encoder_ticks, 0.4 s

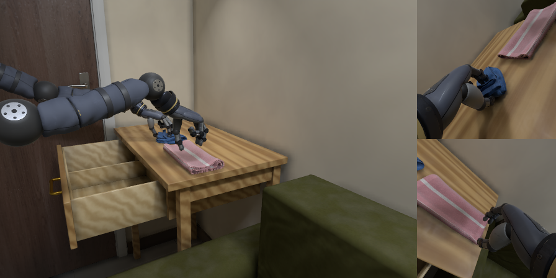R joints 59 18 -38 57 34 -60 12, 763 -195 892, 10 2 -99, 98 15 10, 46, tips 15 16 124, 24 77 125, 6 78 125, -10 40 66, -21 39 60. L joints 58 18 -46 41 73 -34 -33, 780 172 823, 27 -15 -95, -82 48 -31, 33, tips 15 -23 124, 24 -71 126, 6 -71 126, -10 -40 66, -21 -39 60. Torso joints 672. Base. Camera 469 -963 1144, 40 87 -28, 91 -42 0
2717,2255,1616,2698,2432,1362,2184,46,15,16,124,24,77,125,6,78,125,-10,40,66,-21,39,60,2703,2258,1521,2515,2880,1657,1678,33,15,-23,124,24,-71,126,6,-71,126,-10,-40,66,-21,-39,60,672,0,0,2048

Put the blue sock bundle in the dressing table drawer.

2719,2253,1616,2692,2433,1364,2182,46,15,16,124,24,77,125,6,78,125,-10,41,66,-21,39,60,2701,2252,1524,2500,2888,1662,1660,19,15,-29,124,24,-62,126,6,-62,126,-10,-40,66,-21,-39,59,672,0,0,2048
